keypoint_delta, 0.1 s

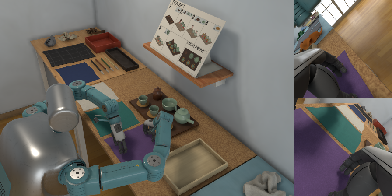R 25 1075 1127, -1 100 2, -52 -2 85, 51, tips 15 14 125, 21 80 125, 4 80 125. L -135 1069 1029, 1 100 -1, -52 2 85, 51, tips 15 -14 124, 21 -80 126, 4 -80 125. Base. Camera 1098, 1 59 81, 100 -1 0

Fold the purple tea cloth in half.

R499502500503500496498500504t500500500i500501500m500501500 L501507498502500496498500504t500500500i500500500m500499500 B500500500
